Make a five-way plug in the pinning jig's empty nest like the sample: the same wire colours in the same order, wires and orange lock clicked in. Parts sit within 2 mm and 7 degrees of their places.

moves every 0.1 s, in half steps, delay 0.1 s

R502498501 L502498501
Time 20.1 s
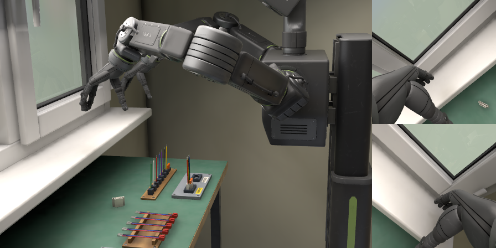C514 R462578642500600500403500523080t513490603i518589604m503590605r489590602l476588586e539528690 L453567550500600500598500478081t513510603i518411604m503410605r489410602l476412586e518530481

B497503498
B490511493
B480522486
B471532479
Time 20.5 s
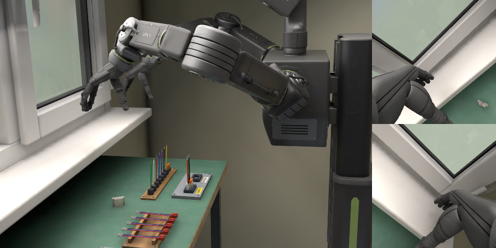C514 R465579641501600499403501525080t513490603i518589604m503590605r489590602l476588586e545528686 L455567549501600499597499476081t513510603i518411604m503410605r489410602l476412586e519530477

B465539474
B461544471
B459545470
L498502500 B460544471
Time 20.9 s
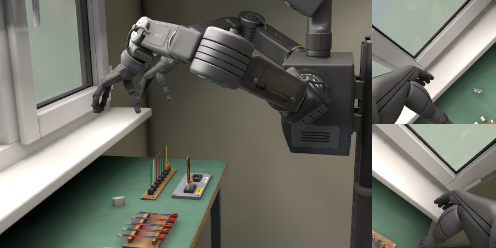C514 R480578630500600500405500531080t513490603i518589604m503590605r489590602l476588586e559528673 L464567539500600500595500469081t513510603i518411604m503410605r489410602l476412586e522530467

B465539474
B471532479
B479523485
B489512492
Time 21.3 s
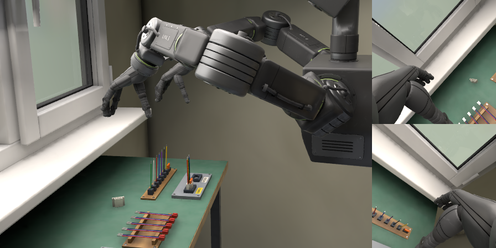C514 R494578618500600500408500538080t513490603i518589604m503590605r489590602l476588586e577528655 L471567529500600500593500462081t513510603i518411604m503410605r489410602l476412586e523530453

hold
hold
hold
hold
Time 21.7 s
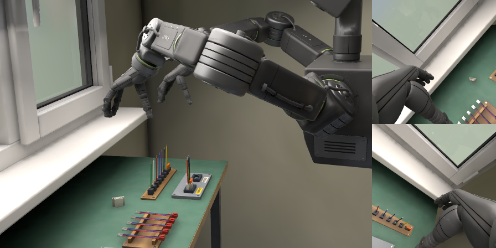C514 R495579619500600500408501539080t513490603i518589604m503590605r489590602l476588586e580529652 L471568530500600500592499461081t513510603i518411604m503410605r489410602l476412586e523529450

hold
hold
R502500500
hold
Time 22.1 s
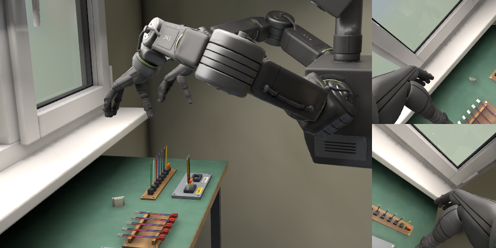C514 R495578618500600500408500539080t513490603i518589604m503590605r489590602l476588586e580528652 L471567528500600500592500461081t513510603i518411604m503410605r489410602l476412586e524530450

hold
hold
hold
Rm500499500
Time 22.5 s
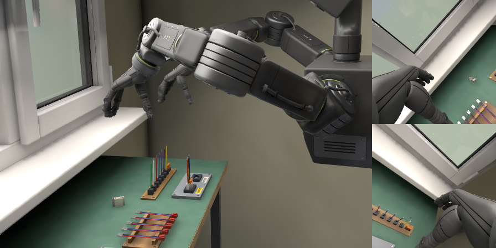C514 R495578618500600500408500539080t513490603i518589604m503590605r489590602l476588586e580528652 L471567529500600500592500461081t513510603i518411604m503410605r489410602l476412586e524530450

Ri498500500m500484499r500491501l500498501
Ri496500500m500463488r500464495l502480506
Ri496500500m501453468r502446473l505455497
Ri497500500m502464463r502456456l506448473
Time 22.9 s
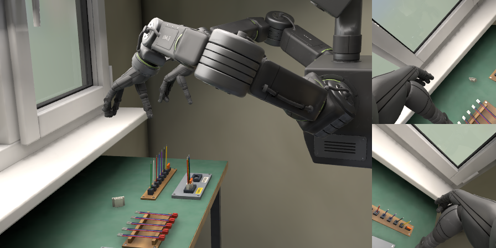C514 R495578618500600500408500539068t513490603i514589604m504553593r489553596l478566591e580528652 L471567529500600500592500461081t513510603i518411604m503410605r489410602l476412586e524530450

Rm501484473l503468461
Rm501496488l502489470
Rm500499494l500500486
Rm500500496r500501496l501500495
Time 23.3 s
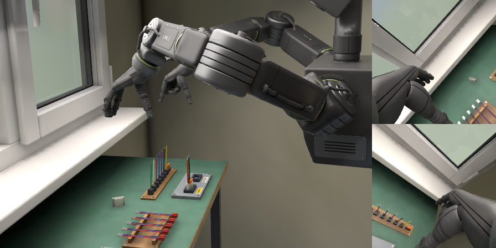C514 R495578618500600500408500539060t513489603i513589604m505537565r491533559l482532553e580528652 L471567529500600500592500461081t513510603i518411604m503410605r489410602l476412586e524530450

R501500498498500500500
R503502487490502500500r500501497
R502506468477506500500e493502498
R502510444458512498500e490502494
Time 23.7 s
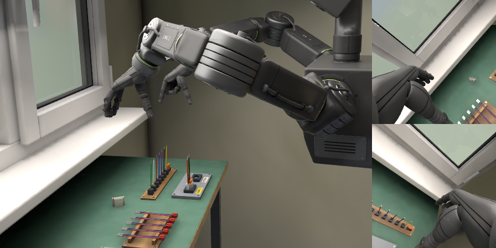C514 R495579616500600495408502540060t513489603i513589604m505537563r491534556l482533550e580529652 L471567529500600500592500461081t513510603i518411604m503410605r489410602l476412586e524530450

R502512417437520495500e485502491
R501506390417528490500e483506492
R500494370397538485500e481506490
R496478354381550476500e479508489
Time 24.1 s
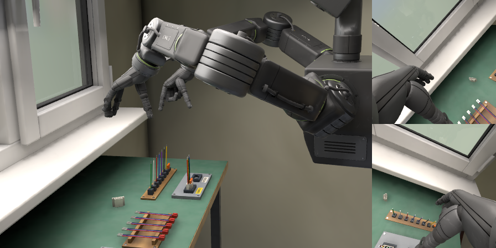C514 R495580602501593463413520546060t513489603i513589604m505537563r491534556l482533550e578529651 L471567529500600500592500461081t513510603i518411604m503410605r489410602l476412586e524530450

R491458350364564466500e476510487
R481434352352576455500e474512486
R467414368340588439500e472514486
R451400395335596424500e469516485
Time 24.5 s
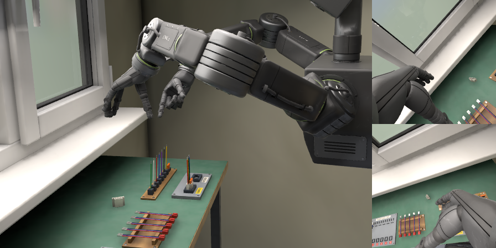C514 R493572575490543410439569540060t513489603i513589604m505537563r491534556l482533550e574529649 L471567529500600500592500461081t513510603i518411604m503410605r489410602l476412586e524530450

R431400429327604409500e469518483
R416412468325608395500e469520483
R404438503323612386500
R404472535323612377500
